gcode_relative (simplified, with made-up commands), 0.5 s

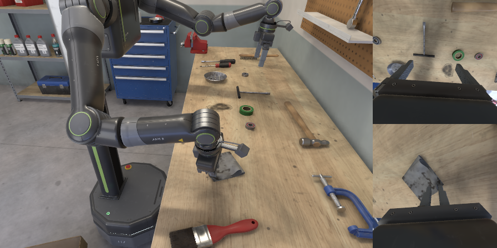R 493 -438 42, 16 29 -94, -22 -92 -32, 18. L 680 102 202, -9 0 -100, 0 -100 0, 110. Camera 462 -931 543, -9 82 -57, 99 10 0

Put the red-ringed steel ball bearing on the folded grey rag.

T1 G91 G1 X38.4 Y-9.3 Z-0.7 A-15.1 B-12.0 C-1.3 S32.3
T2 G91 G1 X0.0 Y0.1 Z0.0
